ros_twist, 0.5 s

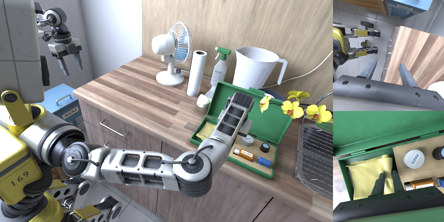R 472 -531 30, 26 0 -97, -1 -100 0, 22. L 328 159 162, 0 -13 -99, 100 0 0, 60. Base. Camera -138 -557 573, 69 36 -62, 51 -86 7

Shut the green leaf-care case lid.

right_twist: {linear: {x: -0.003, y: -0.015, z: 0.038}, angular: {x: -0.28, y: -0.01, z: -0.01}}
right_gripper: {position: 0.022}
left_twist: {linear: {x: 0.000, y: 0.000, z: 0.000}, angular: {x: 0.00, y: 0.00, z: 0.00}}
left_gripper: {position: 0.060}
cmd_vel: {linear: {x: 0.000, y: 0.000}, angular: {z: 0.000}}
